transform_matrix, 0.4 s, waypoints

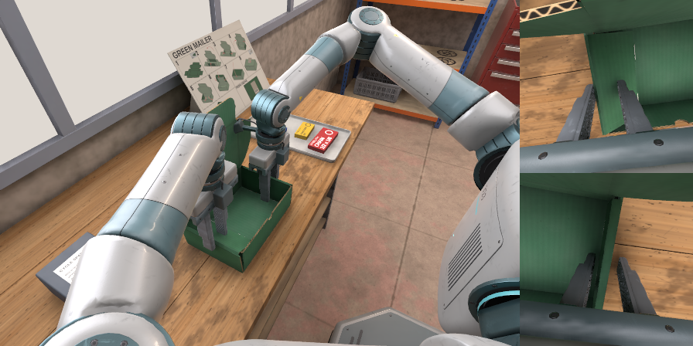R 561 -66 15, 0 0 -100, -1 -100 0, 34. L 569 164 80, 0 0 -100, -1 -100 0, 34. Base. Camera 294 458 606, 37 -65 -66, -87 -49 0
right matrix: 1.000 -0.008 0.001 0.561 -0.008 -1.000 0.004 -0.066 0.001 -0.004 -1.000 0.015; gripper: 0.034
left matrix: 1.000 -0.014 0.004 0.569 -0.014 -1.000 0.001 0.164 0.004 -0.001 -1.000 0.080; gripper: 0.034
base: 0.000 0.000 0.000

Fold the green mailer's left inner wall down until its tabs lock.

right matrix: 1.000 -0.008 0.001 0.561 -0.008 -1.000 0.000 -0.067 0.001 0.000 -1.000 0.013
left matrix: 1.000 -0.014 0.005 0.572 -0.014 -1.000 0.000 0.180 0.005 0.000 -1.000 0.099; gripper: 0.030
